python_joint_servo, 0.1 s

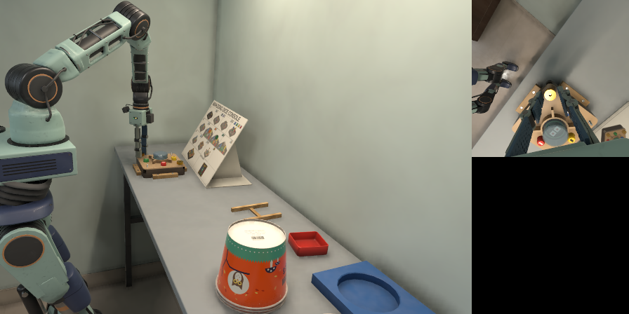R joints -13 55 35 93 -42 45 -65, 455 326 66, 0 0 -100, 75 66 0, 36. Torso joints 416. Base. Camera -119 -1076 543, 58 75 -31, 80 -59 7
arm.servo_j([-0.234, 0.958, 0.605, 1.632, -0.725, 0.784, -1.127])
arm.gripper.move(0.036)
torso.move(0.416)
base.move(0.000, 0.000, 0.000)

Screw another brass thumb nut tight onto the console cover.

arm.servo_j([-0.169, 1.004, 0.709, 1.624, -0.830, 0.841, -1.584])
